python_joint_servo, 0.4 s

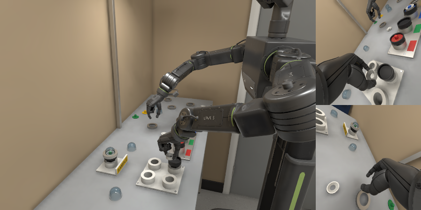R joints 71 42 -93 104 47 -50 45, 533 -92 91, -1 0 -100, 87 50 -1, 13, tips 13 22 104, 12 58 105, 6 37 62, -8 34 55, -18 33 50. L joints 90 75 -120 125 52 -32 30, 421 239 96, 0 1 -100, -80 61 0, 15, tips 13 -20 104, 13 -58 105, 5 -38 53, -8 -34 48, -18 -35 43. Torso joints 805. Base. Camera 377 892 547, 13 -92 -37, -99 -14 1
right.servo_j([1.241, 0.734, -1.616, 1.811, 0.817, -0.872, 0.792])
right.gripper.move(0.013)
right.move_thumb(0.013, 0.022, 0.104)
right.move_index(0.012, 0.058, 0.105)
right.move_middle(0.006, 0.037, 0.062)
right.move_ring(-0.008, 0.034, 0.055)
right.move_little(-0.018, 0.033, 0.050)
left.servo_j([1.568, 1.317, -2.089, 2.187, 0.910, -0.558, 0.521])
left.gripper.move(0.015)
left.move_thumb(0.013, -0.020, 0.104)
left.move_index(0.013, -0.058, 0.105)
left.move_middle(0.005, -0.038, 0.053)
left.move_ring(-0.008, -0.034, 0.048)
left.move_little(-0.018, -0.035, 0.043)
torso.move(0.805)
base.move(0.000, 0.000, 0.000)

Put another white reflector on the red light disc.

right.servo_j([1.271, 0.753, -1.653, 1.401, 1.148, -0.638, 0.392])
right.gripper.move(0.012)
right.move_index(0.012, 0.057, 0.105)
right.move_middle(0.005, 0.036, 0.062)
right.move_little(-0.017, 0.033, 0.049)
left.servo_j([1.421, 1.063, -1.926, 2.315, 0.631, -0.818, 0.960])
left.gripper.move(0.000)
left.move_thumb(0.014, -0.035, 0.100)
left.move_index(0.014, -0.044, 0.101)
left.move_ring(-0.008, -0.036, 0.047)
left.move_little(-0.018, -0.035, 0.042)
